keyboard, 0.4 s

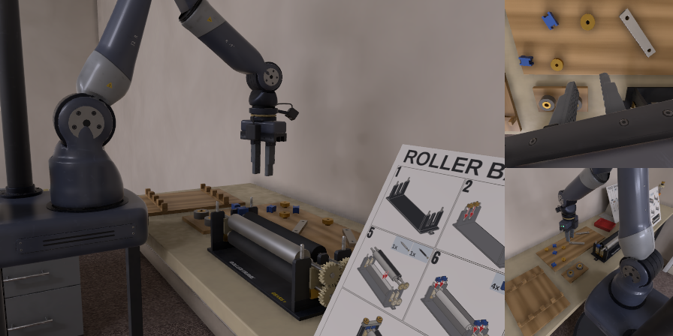R 26 195 1100, -1 100 -1, 72 0 -69, 31. Base. Camera 337, 0 17 99, 100 0 0

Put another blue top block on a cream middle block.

> d22 f31 w77 q10
